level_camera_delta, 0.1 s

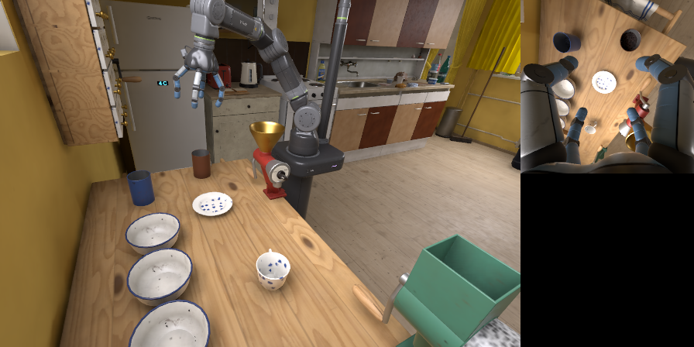R -191 196 825, -17 98 -1, 98 17 6, 112, tips 0 -65 147, 63 0 147, 0 63 147, -63 0 147. Camera 532, 2 49 87, 100 -5 0

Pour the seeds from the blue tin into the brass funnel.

R460547473493519497501t500500500i502500500m500502500r498500500
